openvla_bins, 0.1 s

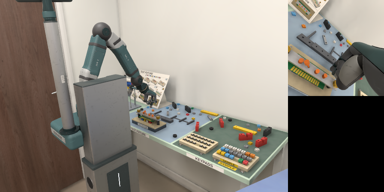R 48 70 1483, 6 95 29, 79 -22 57, 0, tips 21 44 81, 17 48 125, 6 44 75. Base. Camera 1518, -6 -95 -30

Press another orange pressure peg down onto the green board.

130 136 128 128 129 128 0 128 128 128 128 128 128 128 128 128 128 128 128
